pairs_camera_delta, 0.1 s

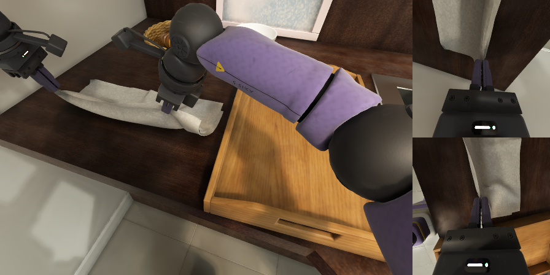R -74 -62 399, -35 33 88, 31 -84 44, 2. L -339 -116 450, 12 48 87, -25 86 -45, 2. Camera 349, 0 -66 -75

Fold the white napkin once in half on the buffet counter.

R: position x=-15 y=+29 z=+8 rotation rx=-4.5 ry=-1.1 rz=+1.0 grip=+3 | L: position x=-15 y=+29 z=+8 rotation rx=-4.1 ry=-1.1 rz=+1.0 grip=-2
